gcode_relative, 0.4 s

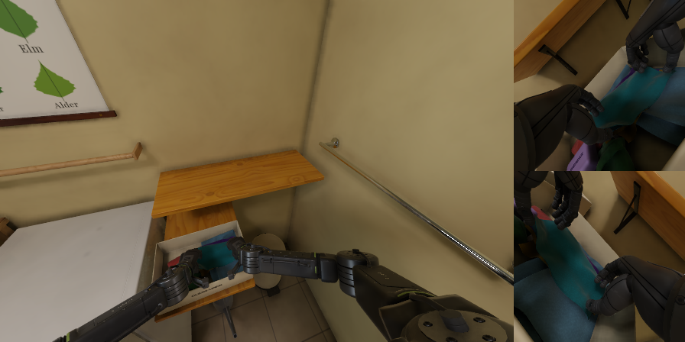R 532 -70 53, 23 6 -97, 94 25 23, 31, tips 12 18 105, 18 61 105, 3 61 105, -11 62 102, -23 63 92. L 524 69 73, 22 -6 -97, -94 25 -22, 31, tips 12 -18 105, 18 -61 105, 3 -61 105, -11 -61 102, -23 -63 92. Base. Head -20 35. Camera 136 -30 750, 76 -28 -58, -34 -94 0

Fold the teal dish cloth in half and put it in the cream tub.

T1 G91 G1 X-8.8 Y-0.5 Z20.3 A-1.0 B4.1 C-0.1 S39.3
T1 M100 (thumb) -0.2 -3.4 0.0
T1 M100 (index) 0.0 2.2 0.0
T1 M100 (middle) 0.0 2.7 0.0
T1 M100 (ring) 0.0 2.2 0.0
T1 M100 (little) 0.0 2.7 0.0
T2 G91 G1 X-8.1 Y1.5 Z17.4 A1.3 B4.2 C0.1 S39.2
T2 M100 (thumb) -0.1 2.4 0.0
T2 M100 (index) 0.0 -2.6 0.0
T2 M100 (middle) 0.0 -2.6 0.0
T2 M100 (ring) 0.0 -2.7 0.0
T2 M100 (little) 0.0 -2.7 0.0
